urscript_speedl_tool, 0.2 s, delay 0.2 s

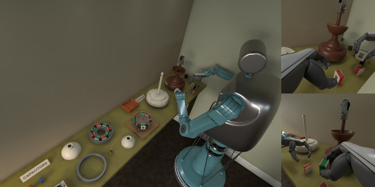R 555 861 1173, -42 73 -53, -87 -17 45, 25, tips 15 25 124, 21 66 125, 4 65 125. L 442 907 1069, 64 65 42, 55 0 -83, 41, tips 14 -19 124, 21 -75 126, 4 -74 125. Base. Camera 1733, 5 65 75, 100 -8 0

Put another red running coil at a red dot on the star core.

speedl(in_tool([0.000, 0.000, 0.000, 0.00, 0.00, 0.00]), a=5) # right
rq_move(227) # right
set_thumb([0.000, 0.000, 0.000]) # right
set_index([0.000, 0.000, 0.000]) # right
set_middle([0.000, 0.000, 0.000]) # right
speedl(in_tool([0.001, 0.001, 0.078, 0.00, 0.00, 0.00]), a=5) # left
rq_move(147) # left
set_thumb([0.000, 0.000, 0.000]) # left
set_index([0.000, 0.000, 0.000]) # left
set_middle([0.000, 0.000, 0.000]) # left
set_base([0.000, 0.000, 0.00])
